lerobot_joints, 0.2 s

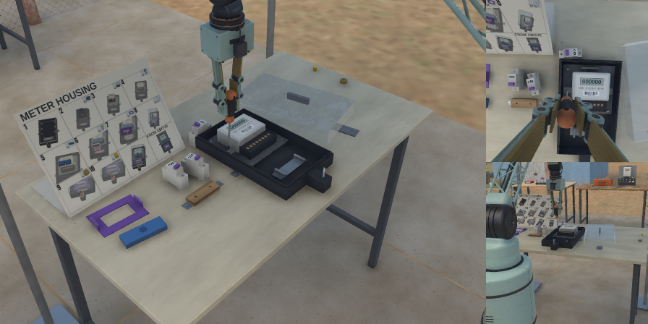R joints -5 47 80 0 53 -169, 935 76 195, 0 0 -100, -11 -99 0, 31. Torso joints 158. Camera 82 963 966, 52 -58 -62, -74 -67 0
{"j1.pos": -4.8, "j2.pos": 46.8, "j3.pos": 79.9, "j4.pos": 0.2, "j5.pos": 53.3, "j6.pos": -169.1, "grip.pos": 17, "t1.pos": 157.7}

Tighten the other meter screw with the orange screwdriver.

{"j1.pos": -4.8, "j2.pos": 47.1, "j3.pos": 80.1, "j4.pos": 0.2, "j5.pos": 52.7, "j6.pos": -169.3, "grip.pos": 13, "t1.pos": 157.6}
